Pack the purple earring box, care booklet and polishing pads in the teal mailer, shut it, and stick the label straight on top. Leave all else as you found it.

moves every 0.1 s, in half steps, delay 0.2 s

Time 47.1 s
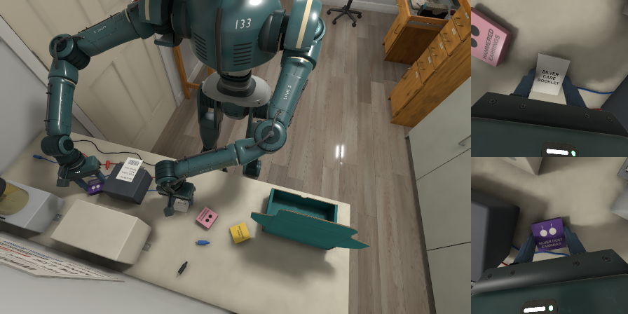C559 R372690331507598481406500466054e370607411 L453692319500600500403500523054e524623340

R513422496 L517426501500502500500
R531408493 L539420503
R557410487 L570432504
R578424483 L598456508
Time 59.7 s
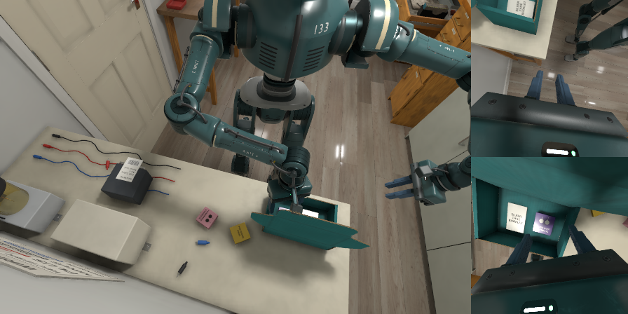C559 R538666305505598480403500474074e469606345 L619660315458590512528500596026e671600377

R394504528500440500500e392488551
R392510522500442500500e402492557
R397512510502440499500e422492553
R412510487502440499500
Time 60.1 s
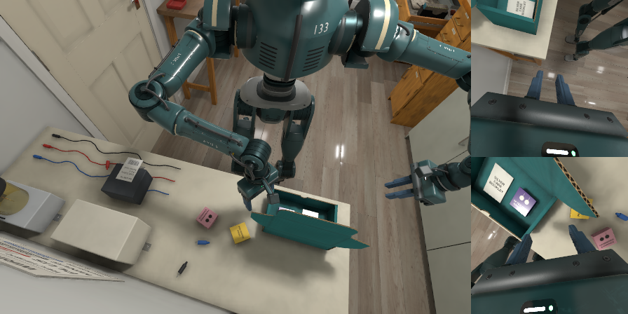C559 R518665310514598484424500435074e447602353 L619660315458590512528500596026e671600377

R425508460500440500500
R442506432500440500500
R456504411500438500500
R475504409500438500500
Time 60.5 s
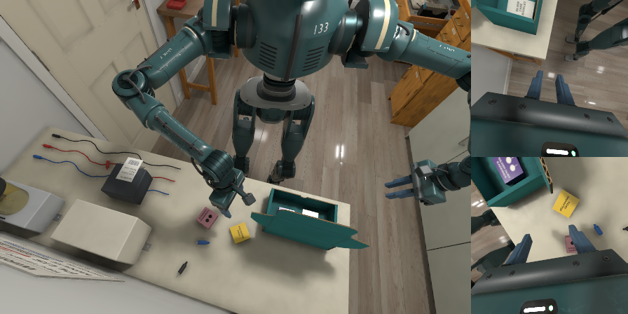C559 R500667305519598491458500409074e435601361 L619659315458590512528500596026e671600377

R494510425500440500500
R531524465500440500500
R560538505498442501500
R554548519498450501500
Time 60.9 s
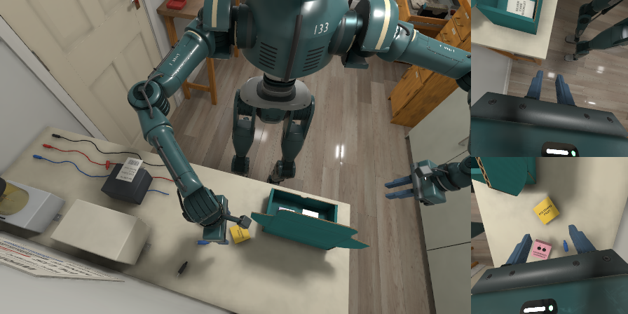C559 R496668288522598501501501400074e446603354 L619660315458590512528500596026e671600377

R527550515498464501500
R508538506500480500500e517512495
R502520501500490500500
hold
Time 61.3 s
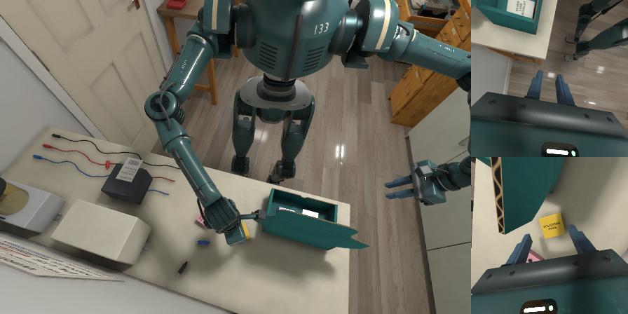C559 R504678291520598507533500406074e455609350 L619660315458590512528500596026e671600377

hold
hold
R503512497
R506526494500498500500
R506538492
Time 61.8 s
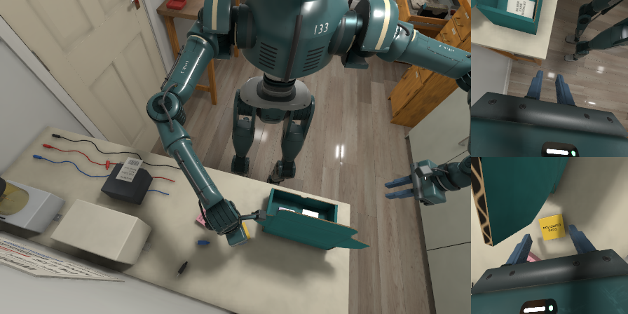C559 R505680291520598507535500406074e456609350 L619659315458590512528500596026e671600377

R502542493
R501536498
R500524500500500500473
R502514499
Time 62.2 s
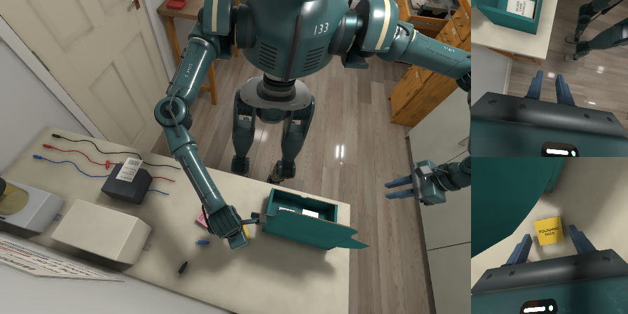C559 R506687289520598508536500407074e461613349 L619660315458590512528500596026e671600377

R500508500
R500504500
hold
hold
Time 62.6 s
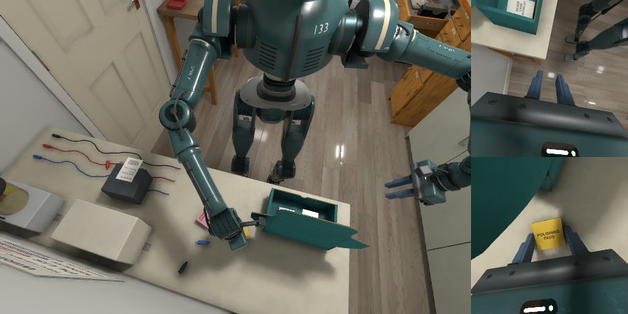C559 R506690289520598508536500407055e462615349 L619659315458590512528500596026e671600377

R500502500500500500492
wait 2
R485482500498508501500 L491492484
R467460502498518501500 L479484465
R453432510500530500500 L463472440
